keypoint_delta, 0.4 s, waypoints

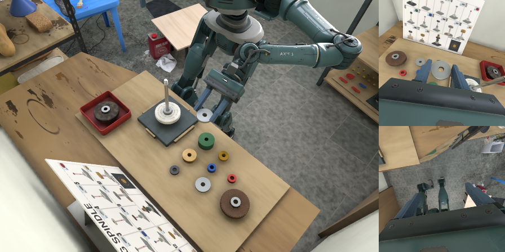R -197 596 977, 0 100 0, -75 0 66, 110. L 65 657 495, -56 50 -66, -76 0 65, 49. Base. Camera 857, 2 83 56, 100 -3 0

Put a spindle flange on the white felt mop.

R500500500 L399435587494498513472499517 B500500500
